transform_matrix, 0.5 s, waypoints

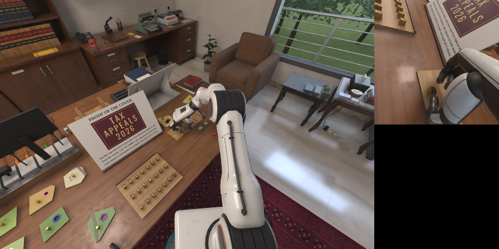R 698 135 21, 0 1 -100, -5 100 1, 19, tips 24 38 155, 24 95 157, 9 62 106, -14 57 94, -30 55 85. Base. Camera 22 151 808, 68 -5 -73, -8 -100 0
matrix: -0.999 -0.049 -0.003 0.698 -0.049 0.999 0.009 0.135 0.003 0.010 -1.000 0.021; gripper: 0.019; thumb: 0.024 0.038 0.155; index: 0.024 0.095 0.157; middle: 0.009 0.062 0.106; ring: -0.014 0.057 0.094; little: -0.030 0.055 0.085
base: 0.000 0.000 0.000

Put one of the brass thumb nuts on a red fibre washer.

matrix: -0.999 -0.049 0.001 0.697 -0.049 0.999 0.009 0.136 -0.001 0.009 -1.000 -0.004; index: 0.024 0.094 0.156; little: -0.030 0.055 0.084
